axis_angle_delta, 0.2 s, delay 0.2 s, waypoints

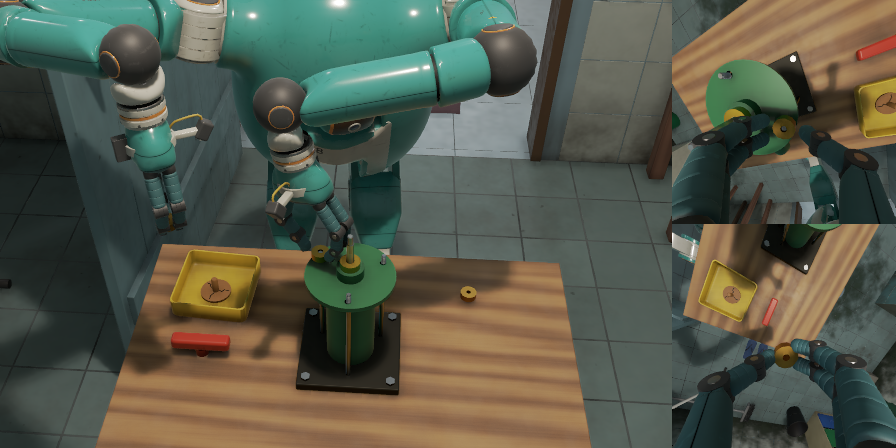R 504 -239 301, 14 6 -99, 91 38 15, 15, tips 0 -16 144, 12 15 146, -12 16 146. L 469 -34 209, 11 19 -98, -50 -84 -22, 32, tips 0 25 145, 12 -24 147, -12 -24 147. Base. Camera 1347 -26 1049, -74 1 -67, 3 100 -1

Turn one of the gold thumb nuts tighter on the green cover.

right position: 0.0 0.0 0.0; gripper: 0.0; thumb: 0.0 1.9 -0.9; index: 0.0 -1.5 -0.6; middle: 0.0 -1.7 -0.7
left position: 0.3 0.1 -0.4; rotation: -0.04 -0.01 1.00 55.7; gripper: 3.2; thumb: 0.0 0.0 0.0; index: 0.0 0.1 0.0; middle: 0.0 0.1 0.0
base: 0.0 0.0 0.0
